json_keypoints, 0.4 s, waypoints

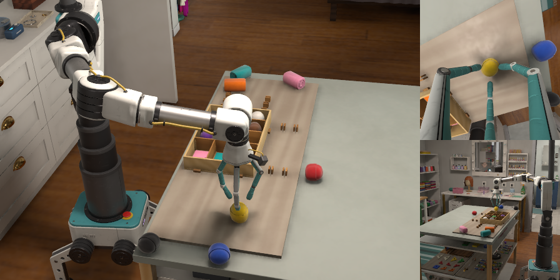R 577 -508 85, 0 0 -100, -88 -47 0, 48, tips 0 -30 199, 27 15 200, -26 15 199. Base. Camera 668 -1788 1158, -11 82 -56, 99 10 -4
{"arm": {"points": [577.1, -508.5, 204.7, 607.3, -492.4, 84.7, 546.7, -524.3, 84.7], "thumb": [0.0, -30.4, 199.4], "index": [27.0, 15.3, 199.5], "middle": [-26.2, 15.5, 199.1]}, "base": [0.0, 0.0, 0.000]}

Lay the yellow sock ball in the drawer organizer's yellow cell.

{"arm": {"points": [576.1, -508.9, 179.6, 606.4, -492.7, 59.6, 545.5, -524.8, 59.6], "thumb": [0.0, -30.7, 199.5], "index": [27.2, 15.3, 199.5], "middle": [-25.6, 15.1, 199.0]}, "base": [0.0, -0.1, 0.000]}
